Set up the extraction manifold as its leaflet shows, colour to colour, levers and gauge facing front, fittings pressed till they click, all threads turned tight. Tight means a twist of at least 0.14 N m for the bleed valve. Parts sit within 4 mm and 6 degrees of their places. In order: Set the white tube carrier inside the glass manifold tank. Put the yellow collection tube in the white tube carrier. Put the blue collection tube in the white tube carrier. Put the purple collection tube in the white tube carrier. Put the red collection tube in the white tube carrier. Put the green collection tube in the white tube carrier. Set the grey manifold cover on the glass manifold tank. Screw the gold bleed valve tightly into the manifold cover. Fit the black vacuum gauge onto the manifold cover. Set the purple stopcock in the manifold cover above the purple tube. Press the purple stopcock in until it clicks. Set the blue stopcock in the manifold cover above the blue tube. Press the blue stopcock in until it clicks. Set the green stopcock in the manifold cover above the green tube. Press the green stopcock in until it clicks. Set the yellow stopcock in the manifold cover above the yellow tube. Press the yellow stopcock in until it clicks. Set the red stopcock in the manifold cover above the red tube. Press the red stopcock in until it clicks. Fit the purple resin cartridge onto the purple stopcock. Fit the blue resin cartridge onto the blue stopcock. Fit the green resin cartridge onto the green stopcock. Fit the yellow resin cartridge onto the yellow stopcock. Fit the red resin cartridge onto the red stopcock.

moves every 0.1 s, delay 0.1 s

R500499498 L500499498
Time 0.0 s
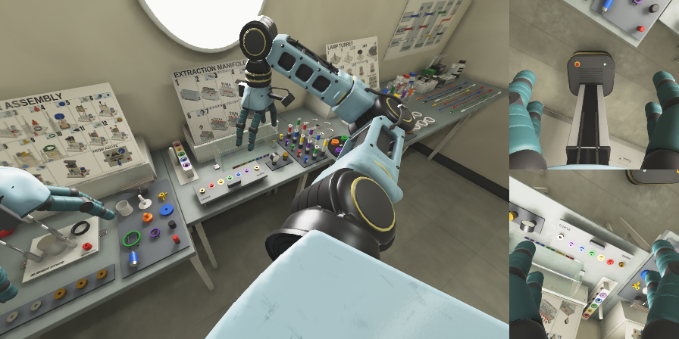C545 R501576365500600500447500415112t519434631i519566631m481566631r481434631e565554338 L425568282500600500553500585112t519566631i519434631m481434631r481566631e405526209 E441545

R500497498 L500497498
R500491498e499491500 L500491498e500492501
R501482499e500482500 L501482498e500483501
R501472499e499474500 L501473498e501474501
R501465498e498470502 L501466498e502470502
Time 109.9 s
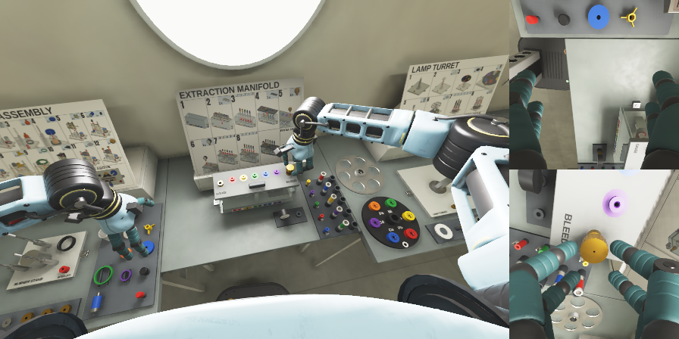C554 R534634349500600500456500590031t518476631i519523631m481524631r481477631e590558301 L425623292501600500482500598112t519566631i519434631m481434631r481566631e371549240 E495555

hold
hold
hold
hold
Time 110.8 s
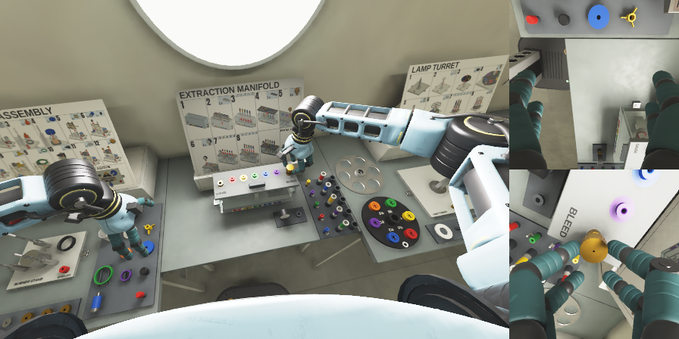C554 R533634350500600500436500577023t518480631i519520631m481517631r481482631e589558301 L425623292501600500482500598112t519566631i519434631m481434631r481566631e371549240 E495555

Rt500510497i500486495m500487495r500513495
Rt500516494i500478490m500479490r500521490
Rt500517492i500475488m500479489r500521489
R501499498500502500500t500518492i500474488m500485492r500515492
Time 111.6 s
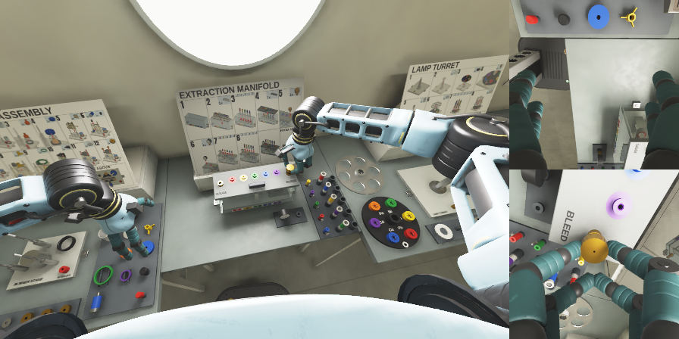C554 R534634349500600500453500588019t519483630i519518631m481505626r481494627e590558301 L425623292501600500482500598112t519566631i519434631m481434631r481566631e371549240 E495555

R502499487500573500500
R499499487500576500500
R497499487500578500500
R495499488500578500500
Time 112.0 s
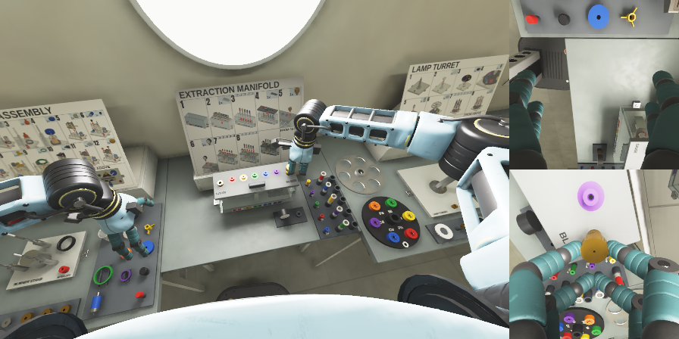C554 R534634346500600500527500596019t519483630i519518631m481505627r481494627e592558300 L425623292501600500482500598112t519566631i519434631m481434631r481566631e371549240 E495555

R493499489500579500500
R491499491500579500500
R489499494500579500500e495503502
R489499496500579500500e492502504
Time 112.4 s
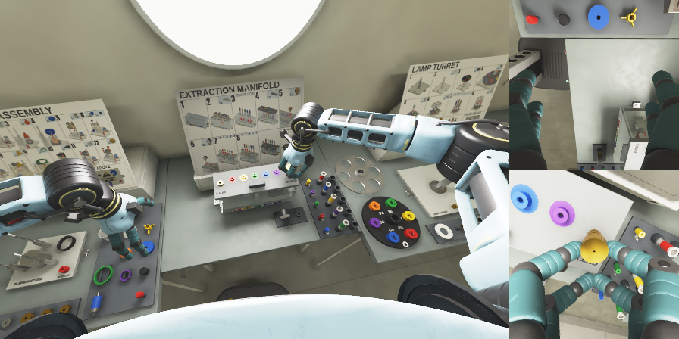C554 R532634343500600500590500544019t519483630i519518631m481505627r481494627e592559299 L425623292501600500482500598112t519566631i519434631m481434631r481566631e371549240 E495555

R488499499500578500500
R489499501501578500500
R489499503501579500500
R491499506501579500500
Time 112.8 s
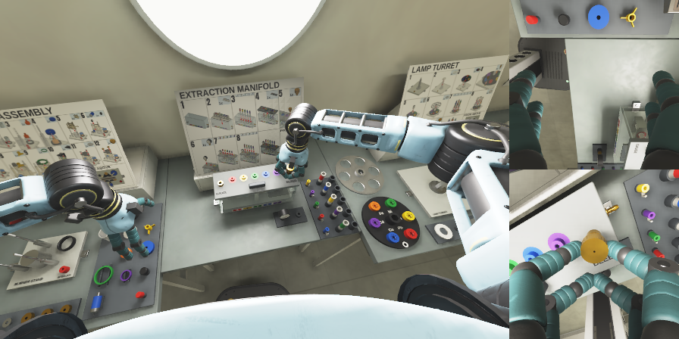C554 R528634343500600500593500463018t519483630i519518631m481505627r481494627e590561300 L425623292501600500482500598112t519566631i519434631m481434631r481566631e371549240 E495555

R492499508501579500500
R494499509500579500500
R497499510501578500500
R499499511501578500500
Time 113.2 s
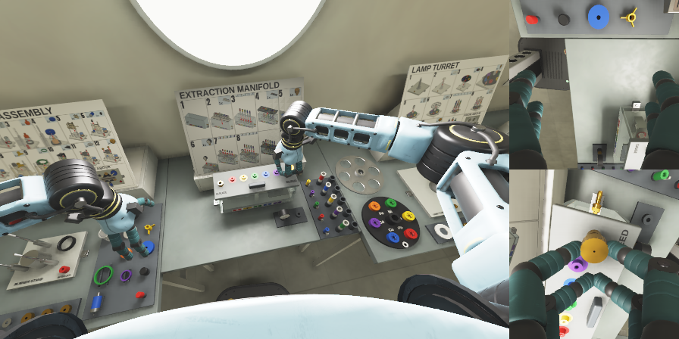C554 R525634345500600500543500410018t519483630i519518631m481505627r481494627e587563302 L425623292501600500482500598112t519566631i519434631m481434631r481566631e371549240 E495555

R502499511501578500500e493502503
R504499510501579500500
R507499509500579500500
R509499508500579500500
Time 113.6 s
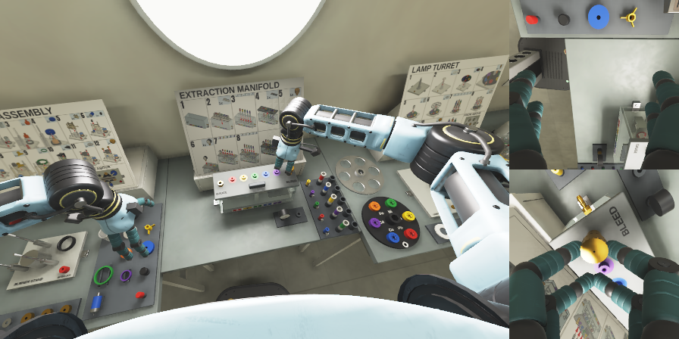C554 R526634349500600500452500412018t519483630i519518631m481505627r481494627e585564302 L425623292501600500482500598112t519566631i519434631m481434631r481566631e371549240 E495555

R511499505500578500500
R512499503501578500500
R512499501501574500500
R511499499500566500500
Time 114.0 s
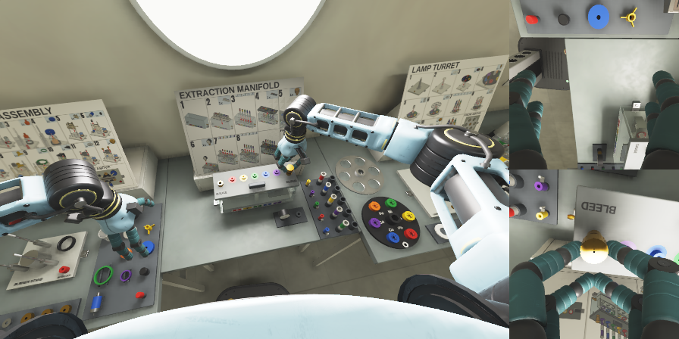C554 R529634351500600500403500477018t519483630i519518631m481505627r481494627e585566301 L425623292501600500482500598112t519566631i519434631m481434631r481566631e371549240 E495555

R508499498500547500500
hold
hold
R501499499
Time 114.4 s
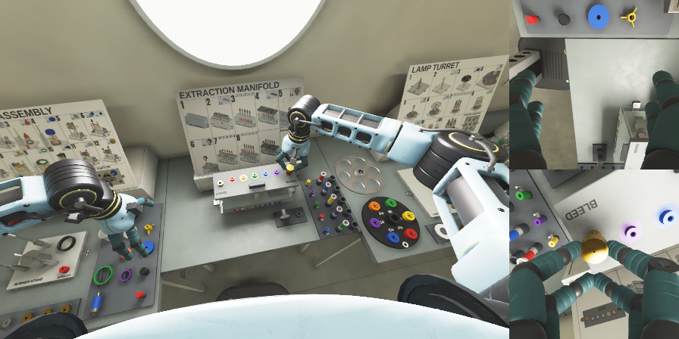C554 R531634351500600500403500525018t519483630i519518631m481505627r481494627e587567300 L425623292501600500482500598112t519566631i519434631m481434631r481566631e371549240 E495555

hold
hold
R500499499500498500500t500512496i501480491m500490495r500510495
R499499499500494500500t500504499i500493498m500497499r500504499
R497499499500481500500t500499500i500501500m500501500r500499500
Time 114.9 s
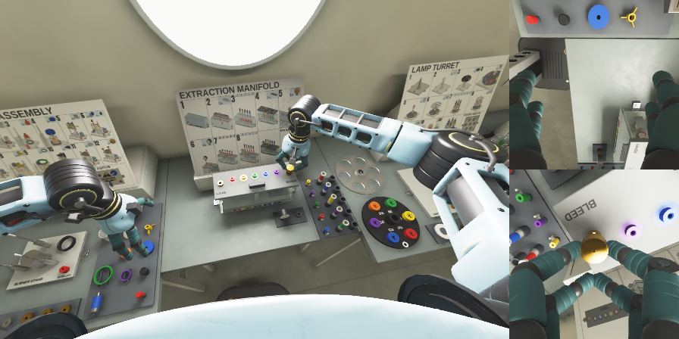C554 R531634351500600500404500527019t519483630i519518631m481505627r481494627e587567300 L425623292501600500482500598112t519566631i519434631m481434631r481566631e371549240 E495555

R495499499500465500500t500497500i500503500m500503500r500497500
R492499498500447500500t500496500i500505500m500505500r500495500
R490499497500435500500
R490500495500427500500i500502500
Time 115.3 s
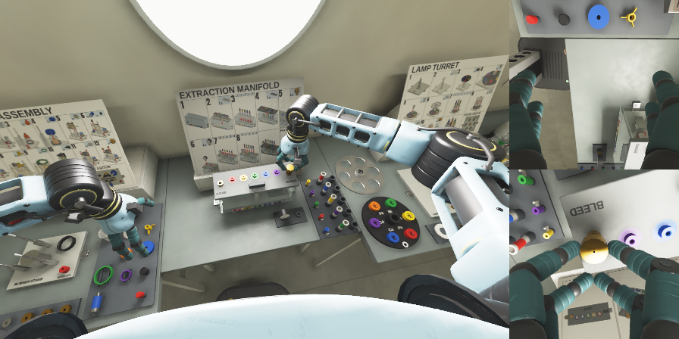C554 R530634351500600500400500497026t519479631i519521631m481508627r481491627e586566301 L425623292501600500482500598112t519566631i519434631m481434631r481566631e371549240 E495555

R490500493500424500500m500509502r500492502e495493504
R492500491500423500500m500510503r500491503
R493499489500422500500t500499500m500510503r500491503
R496499488500422500500m500507502r500493502
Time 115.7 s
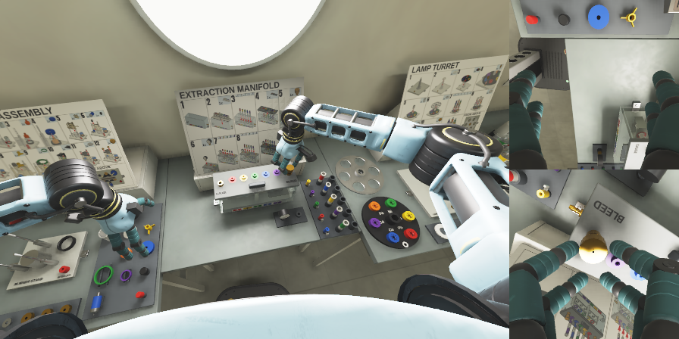C554 R526634350500600500432500427029t519478631i519523631m481516629r481484629e585565302 L425623292501600500482500598112t519566631i519434631m481434631r481566631e371549240 E495555

R498499487500422500500
R501499487500422500500
R504500487500422500500m500502500
R506500488500422500500r500499500
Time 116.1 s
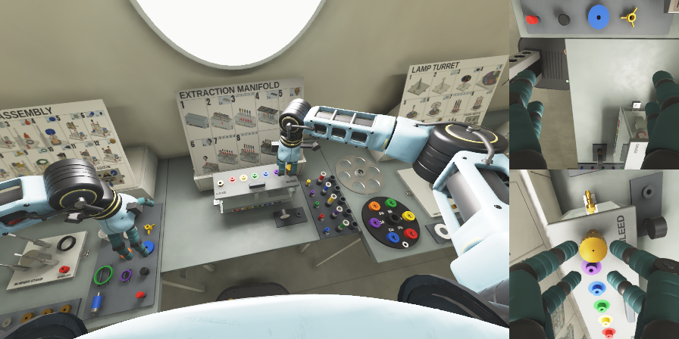C554 R525634346500600500509500400030t519477631i519523631m481522631r481478631e586563302 L425623292501600500482500598112t519566631i519434631m481434631r481566631e371549240 E495555

R508500489500422500500
R510500491500422500500
R511499493499422500500
R512499495499422500500
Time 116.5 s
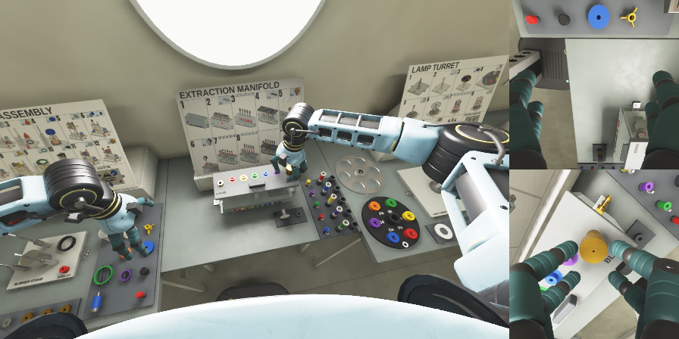C554 R527634343500600501580500440030t519477631i519523631m481523631r481477631e589562301 L425623292501600500482500598112t519566631i519434631m481434631r481566631e371549240 E495555

R513499497499423500500e508492497
R513500500500423500500e508492497
R513499503500422501500e506493498
R511500505500422500500e503496499
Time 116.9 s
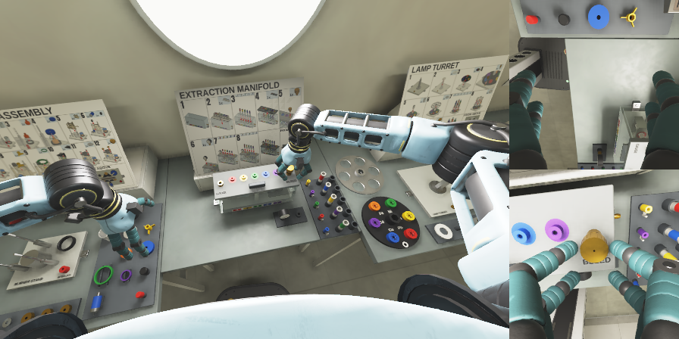C554 R530634342500600500598500519030t519477631i519523631m481523631r481477631e591560300 L425623292501600500482500598112t519566631i519434631m481434631r481566631e371549240 E495555

R510499507500422500500e501496500
R508499509500422500500e498496502
R506499510500422500500
R503500511500422500500
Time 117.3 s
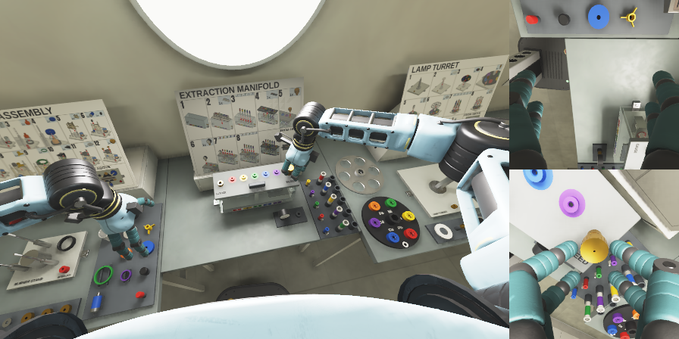C554 R534634345500600500552500585030t519477631i519523631m481523631r481477631e592558299 L425623292501600500482500598112t519566631i519434631m481434631r481566631e371549240 E495555

R500500511500423500500
R498500510500427500500
R497499509500434500500
R497499506500453500500
